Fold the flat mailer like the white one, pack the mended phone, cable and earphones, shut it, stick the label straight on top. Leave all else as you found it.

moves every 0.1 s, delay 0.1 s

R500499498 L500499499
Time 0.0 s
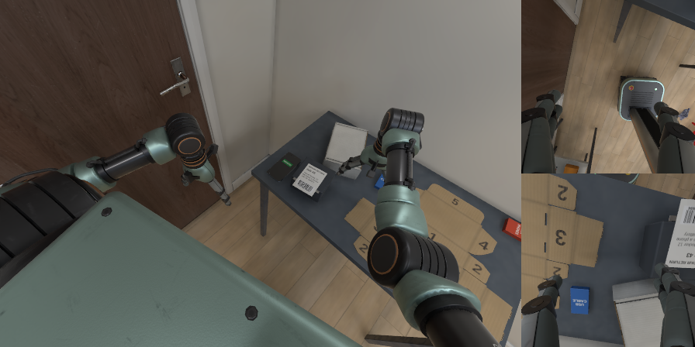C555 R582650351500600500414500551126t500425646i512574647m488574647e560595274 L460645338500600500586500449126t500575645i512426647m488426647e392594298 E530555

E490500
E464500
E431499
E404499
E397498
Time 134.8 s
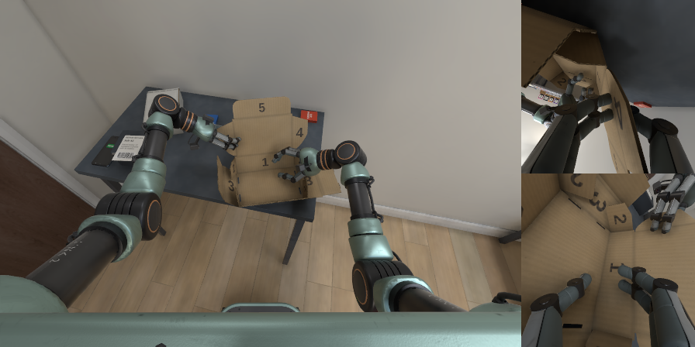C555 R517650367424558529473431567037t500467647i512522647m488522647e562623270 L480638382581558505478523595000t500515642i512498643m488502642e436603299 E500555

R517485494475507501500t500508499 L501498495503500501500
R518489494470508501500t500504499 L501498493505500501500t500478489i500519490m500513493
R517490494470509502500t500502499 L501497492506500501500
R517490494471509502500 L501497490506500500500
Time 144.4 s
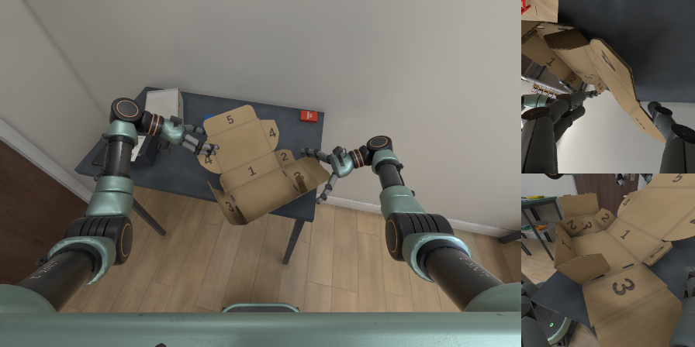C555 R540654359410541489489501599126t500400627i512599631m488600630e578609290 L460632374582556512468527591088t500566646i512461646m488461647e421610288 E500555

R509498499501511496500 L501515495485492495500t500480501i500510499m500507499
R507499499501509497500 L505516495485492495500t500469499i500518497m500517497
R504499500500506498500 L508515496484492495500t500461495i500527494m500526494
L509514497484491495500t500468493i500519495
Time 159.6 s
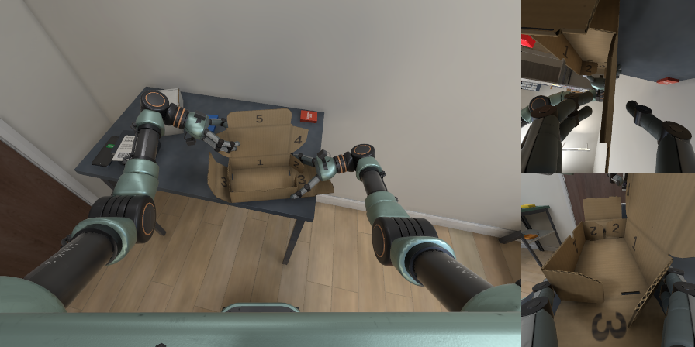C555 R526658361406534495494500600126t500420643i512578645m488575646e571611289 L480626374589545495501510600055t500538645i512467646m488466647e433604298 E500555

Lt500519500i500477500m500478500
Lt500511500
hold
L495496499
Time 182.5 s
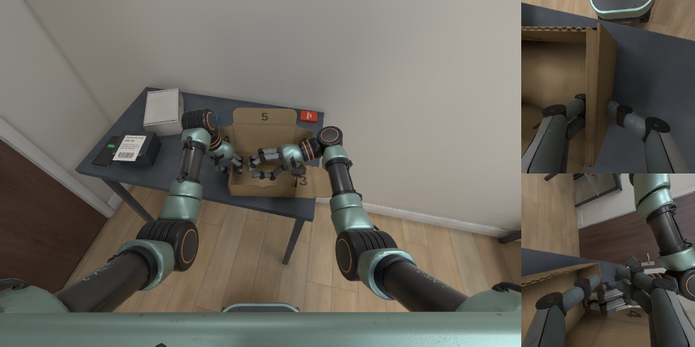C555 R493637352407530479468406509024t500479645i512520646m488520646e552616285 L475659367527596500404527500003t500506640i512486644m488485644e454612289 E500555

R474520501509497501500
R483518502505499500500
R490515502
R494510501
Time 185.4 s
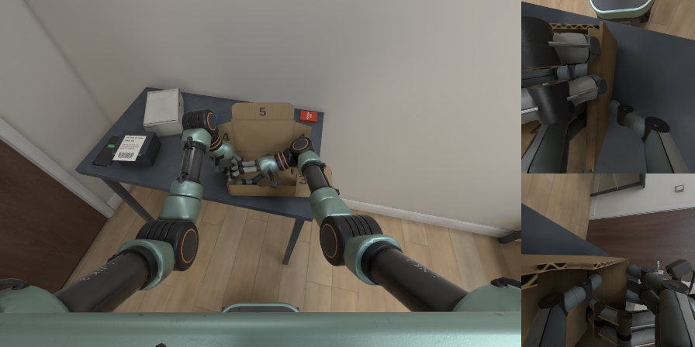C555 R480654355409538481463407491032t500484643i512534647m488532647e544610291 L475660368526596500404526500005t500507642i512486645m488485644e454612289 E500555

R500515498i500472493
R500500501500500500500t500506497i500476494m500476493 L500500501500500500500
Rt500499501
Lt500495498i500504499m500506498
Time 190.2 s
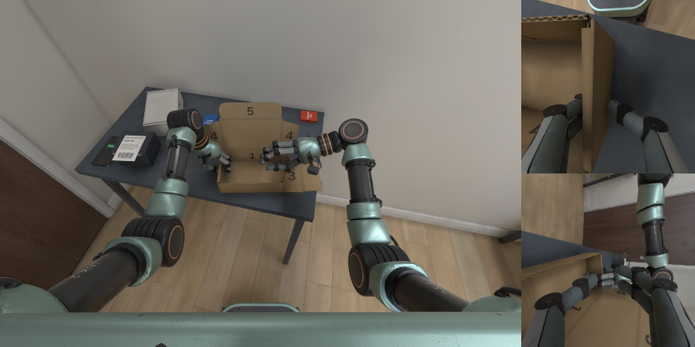C555 R507626352408539494461408498027t500477645i512521647m488521646e559620278 L464660369527596501404527497006t500508644i512484646m488484645e446612290 E500555

R525494502501504496500 L489501501500499500500
R516497501 L493501501
R507498500500501499500 L496501500
L498501500
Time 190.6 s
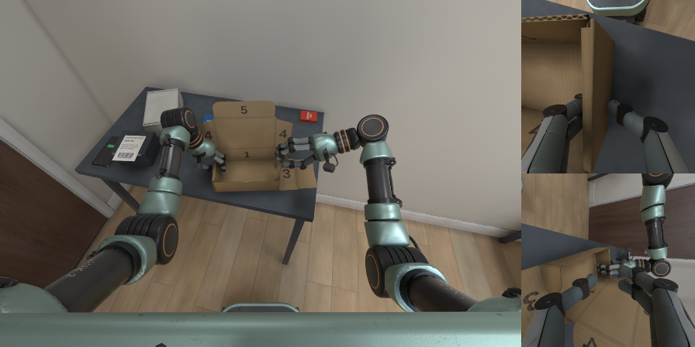C555 R517624353410543498457410500028t500477645i512522647m488522646e568620277 L460661371527596501404527495006t500508644i512484646m488484645e443611291 E500555

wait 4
R499500499 Li500502500m500505499
hold
hold
R501499501t500498500i500502500m500502500 L500500499t500498499
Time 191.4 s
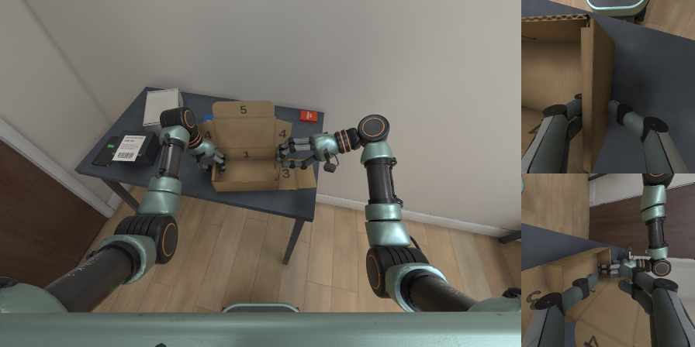C555 R517624353410544498456410500028t500477645i512522647m488522646e568620277 L460661371527596501404527495006t500507644i512484646m488484646e443611291 E500555

R504500504501500499500t500490500i500510500m500511500 Lt500499500i500501500m500502500
R508500509502501498500t500482500i500518500m500519500 L500498499t500501500i500499500m500499500
R511500512503501497500t500476500i500524500m500524500 L500496499t500502500i500498500m500498500
R512500514503501497500t500474500i500527500m500526500 L501491501500501500500t500503500i500497500m500497500
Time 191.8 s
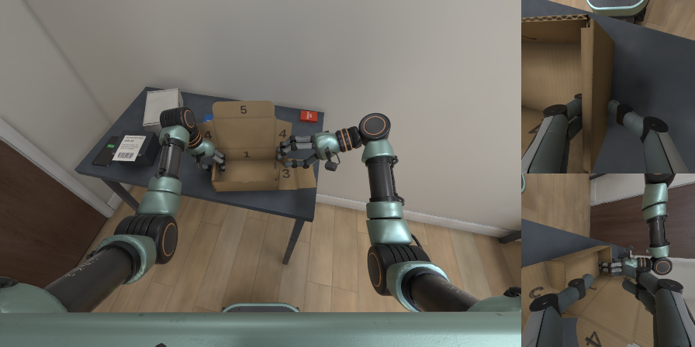C555 R518625355411545499455411499046t500468645i512530647m488531647e569619278 L460660371527596501404527495007t500508644i512483646m488483646e443611291 E500555

R512500514503500498500t500479500i500523500m500522500 L503485502500502500500t500504500i500496500m500496500
R513501514503500498500i500514499 L503475503500502498500t500511501i500494500m500494500
R513501513503501497500 L502468502499501495500t500511501i500497500m500497500
R512500513503501497500 L500465501498497491500i500499500m500499500
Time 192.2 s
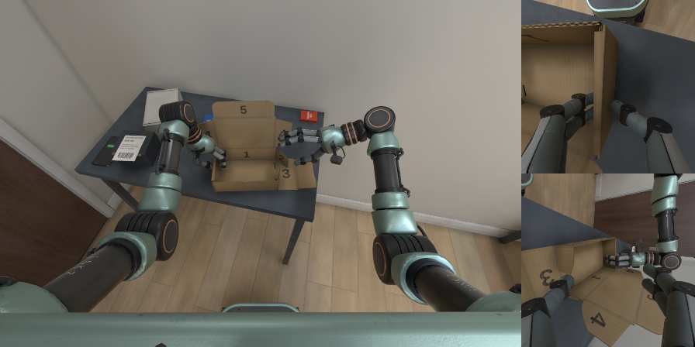C555 R524625361412548501452412495101t500441646i512559647m488558647e572616282 L461655371528596500404528497018t500514644i512479647m488479646e443610292 E500555

R510501513503501497500t500499500 L501468498496493489500t500504501
R508504512503501498500 L503478497492485490500
R505507510503500499500 L506489497488478492500t500502500
R502510508503500500500 L507497496486474494500t500501500
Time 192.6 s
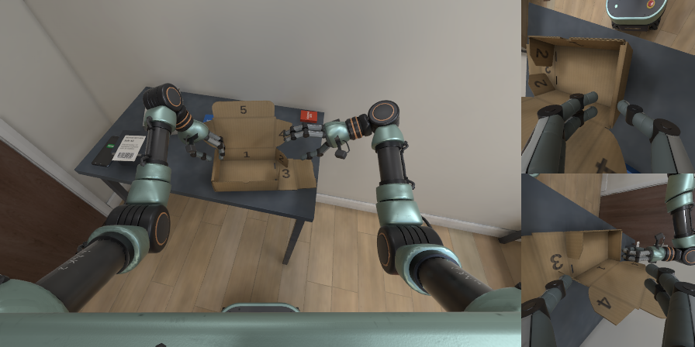C555 R528626367414551505449414493104t500439646i512560647m488560647e574613286 L462642371540591498409540485027t500522645i512478647m488478646e439608295 E500555

R500512507504500501500 L508498496485472494500
R499513506504500501500 L508499495484471494500
R499512506504500500500 L508500495484471494500
R498512507504501500500 L508500495484472494500
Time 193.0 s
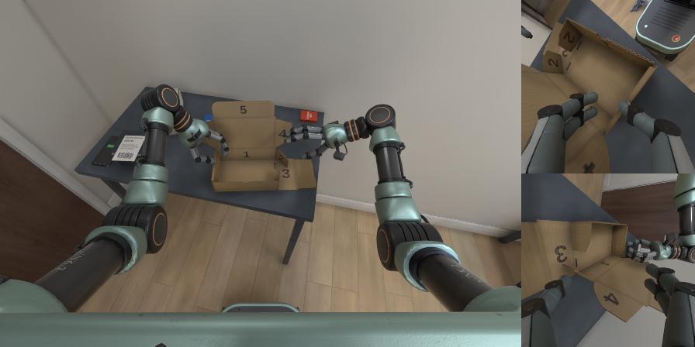C555 R529631370413550507450414488105t500439646i512560647m488560647e573613287 L465642370549587497427539444028t500523645i512478646m488478646e438608294 E500555

R499513507504501500500 L509499495484472494500
R499513506503500501500 L509499494484471494500
R499512506503500501500 L509500495484472495500
R498510505 L511506495486475495500
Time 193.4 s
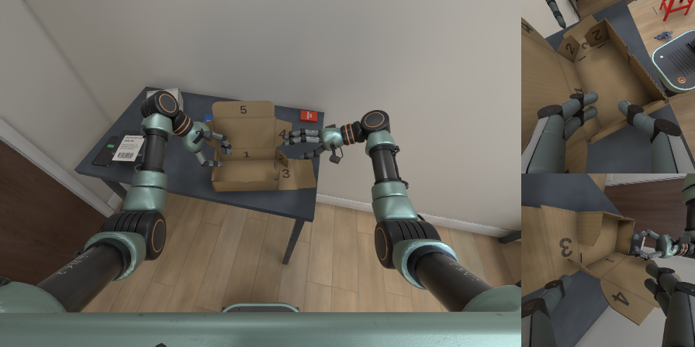C555 R528637373413549509450415484105t500439646i512560647m488560647e572612288 L469642368557582499459527413028t500523645i512478646m488478646e437611291 E500555

R497508504502500500500 L515514496489480496500
R496506503 L520526497493488497500
R495505502 L523534499497495499500
R496505502 L519535499
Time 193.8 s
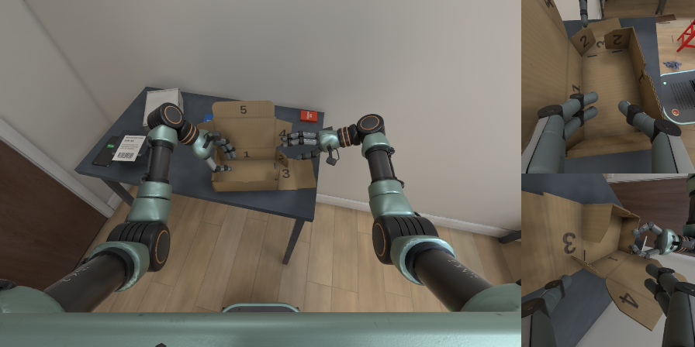C555 R527641376413548511451415482105t500439646i512560647m488560647e571611290 L475647367561579503487513402028t500523645i512478646m488478646e440614287 E500555

R496505502 L514530498
R496505501 L507522498
R495504501 L503515499
R496503501 L500513499m500500501
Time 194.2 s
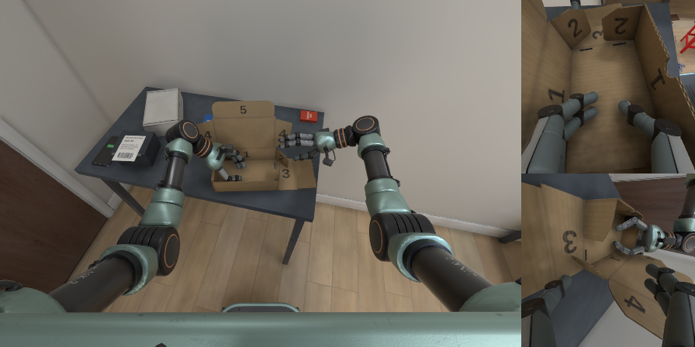C555 R525643377413548511451415482105t500439646i512560647m488560647e570610291 L482660367562579503488513402028t500523645i512478646m488478646e444615286 E500555

R497503502 L500514499m500499501
Lt500497499i500503499m500502500
Lt500493498i500506498m500505499
Lt500488497i500509498m500508499
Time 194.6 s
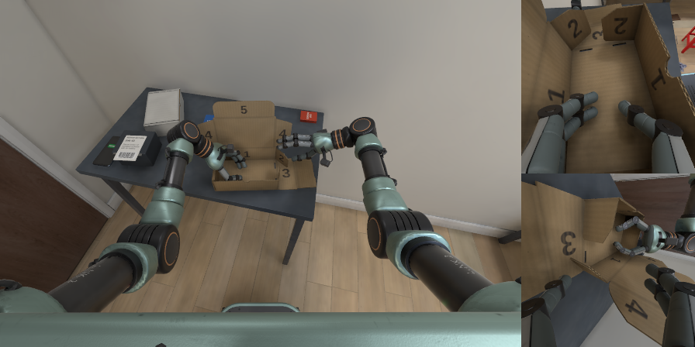C555 R524645378413548511451415482105t500439646i512560647m488560647e569609294 L482660369562578503488514402028t500523645i512478646m488478645e444614288 E500555

L499514497t500487497i500509498m500509499
L498513495t500493498i500505498m500506500
Lt500510503i500492502m500494504
Lm500493505
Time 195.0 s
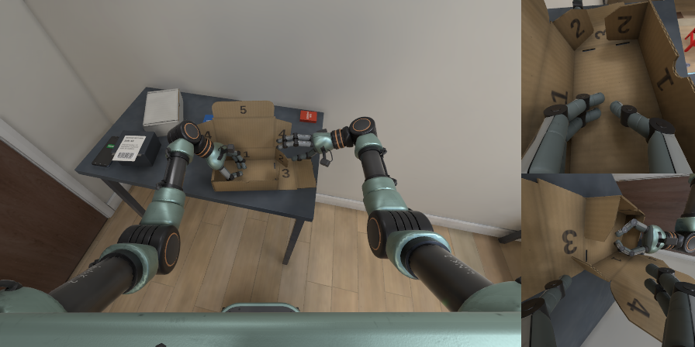C555 R524645378413548511451415482105t500439646i512560647m488560647e569609293 L482660369562578505488516402008t500511641i512488644m488483643e444615287 E500555

Lm500492506
Lt500509503m500492506
Lt500509503m500492506
Lt500509503m500491506
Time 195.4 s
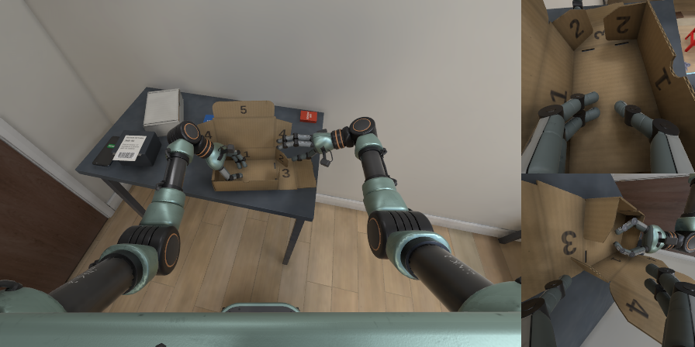C555 R524645378413548511451415482105t500439646i512560647m488560647e569610293 L482660370562578505488516402021t500518644i512479646m488482644e444615287 E500555

Lt500510503m500490505
R495501501 Lt500510503m500489505
R487502500 Lt500510503m500488505
R479503498 Lt500511503m500487505
R476502497 Lm500486505
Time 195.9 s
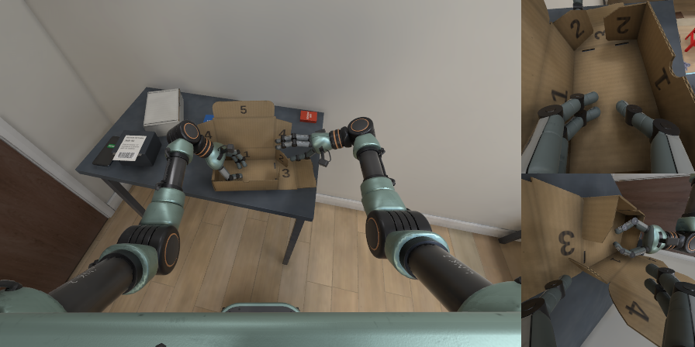C555 R522645378413548511451415482105t500439646i512560647m488560647e567610293 L482660370562578505488516402022t500520644i512478646m488482645e444615288 E500555

R474501497 Lt500512503m500485505
R473500496 Lm500484505
R471501497 Lt500513503m500483505
R469500499 Lm500482505
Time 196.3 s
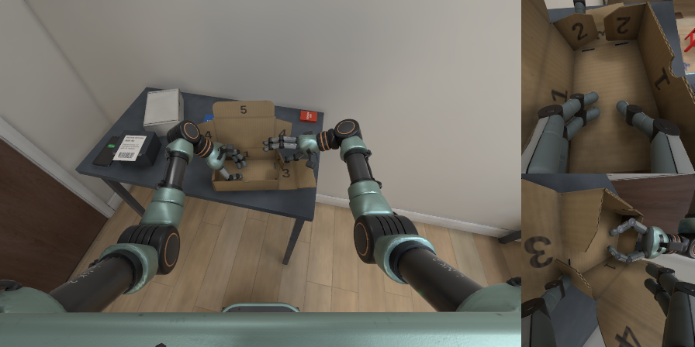C555 R512646377413548511451415482105t500438646i512560647m488560647e561612291 L482660370562578505488516402023t500520645i512478646m488482646e444615288 E500555

R469500502 Lt500514503
R471500504 Lm500481505
R476500505t500501500 Lt500515503m500480505
R485501504
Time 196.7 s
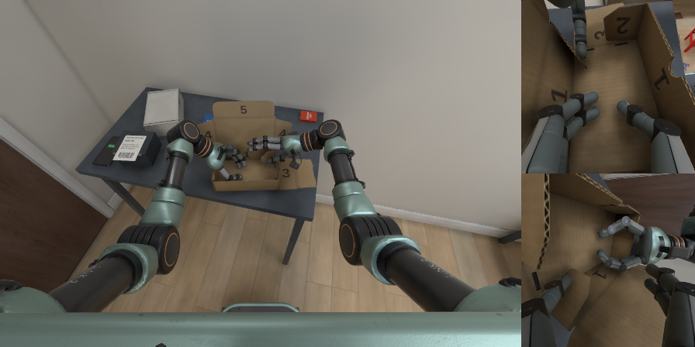C555 R500646377413548511451415482105t500438646i512560647m488560647e554611292 L482660370562578505488515402024t500521645i512478646m488481646e444615288 E500555

R493501502 Lm500479505
Lm500478505
R506500500 Lt500515504m500477505
R517500498
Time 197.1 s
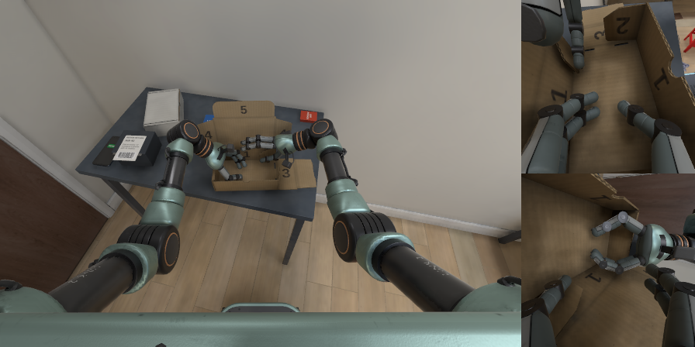C555 R495646377413548511451415482105t500438646i512560647m488560647e551610293 L482660370562578505488515402025t500522645i512478646m488481646e444615288 E500555

R528500497 Lm500477505
R534500497 Lt500515503
R536500498
R536499500 Lm500483503
